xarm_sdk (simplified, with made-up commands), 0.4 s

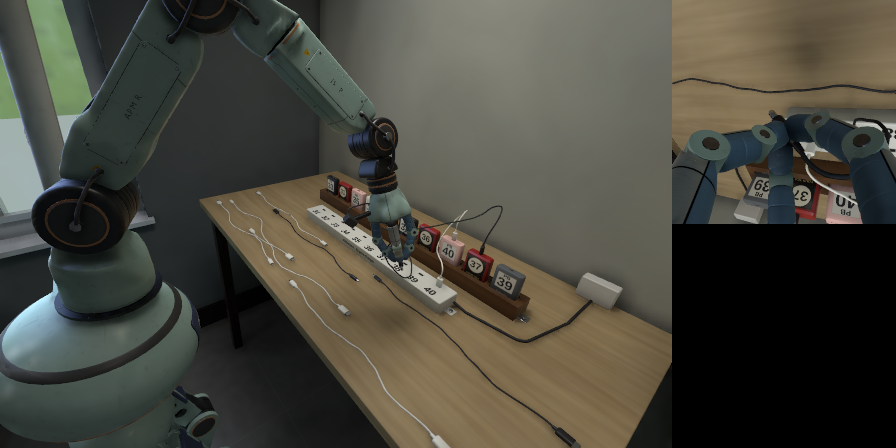R 486 -242 171, 12 -32 -94, 65 74 -17, 1, tips 0 -4 144, 9 3 145, -11 3 145. Base. Camera 29 -621 556, 53 70 -48, 81 -59 3
arm.set_servo_cartesian([486.4, -242.5, 171.1, -169.8, 17.6, 141.6])
arm.set_gripper_position(6)
arm.move_thumb(0.0, -4.3, 144.2)
arm.move_index(9.5, 3.4, 145.3)
arm.move_middle(-10.6, 3.3, 145.5)
base.move(0.0, 0.0, 0.0)

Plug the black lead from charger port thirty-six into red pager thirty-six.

arm.set_servo_cartesian([521.7, -209.3, 198.5, -184.2, 17.2, 126.8])
arm.set_gripper_position(0)
arm.move_thumb(0.0, 2.6, 140.3)
arm.move_index(-11.4, -2.0, 133.2)
arm.move_middle(10.4, -2.7, 132.4)
